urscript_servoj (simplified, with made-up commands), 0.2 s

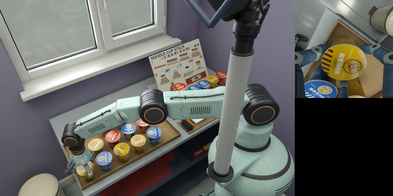R joints -58 80 35 -4 63 56, 361 599 69, 1 0 -100, 100 7 1, 73, tips 0 -44 147, 39 23 147, -39 22 146. Torso joints 322. Base. Camera -333 659 1014, 65 -39 -65, -55 -84 -4
servoj([-1.0168, 1.3996, 0.6056, -0.0731, 1.0975, 0.9761])
rq_move(123)
set_thumb([0.000, -0.044, 0.147])
set_index([0.039, 0.023, 0.147])
set_middle([-0.039, 0.022, 0.146])
set_torso([0.322])
set_base([0.000, 0.000, 0.0000])

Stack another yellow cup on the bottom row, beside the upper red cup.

rq_move(155)
set_thumb([0.000, -0.036, 0.146])
set_index([0.031, 0.018, 0.146])
set_middle([-0.030, 0.017, 0.145])
